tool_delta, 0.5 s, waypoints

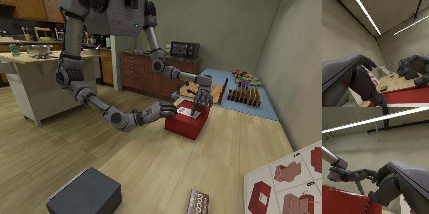R 74 314 600, 91 29 30, 35 -92 -19, 23, tips 16 29 124, 22 67 125, 5 67 125, -13 68 122, -32 68 109. L 180 290 604, -42 54 -74, -1 80 59, 86, tips 13 0 126, 25 -100 125, 5 -101 126, -16 -101 122, -39 -99 105. Base. Camera 1241, 3 44 90, 100 -7 0

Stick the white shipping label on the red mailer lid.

R501493503500500500528t494472501i500500500m500500500r500501500l500499500 L565520494501501500510t501519494i500500500m500500499r500500500l500500500 B500500500
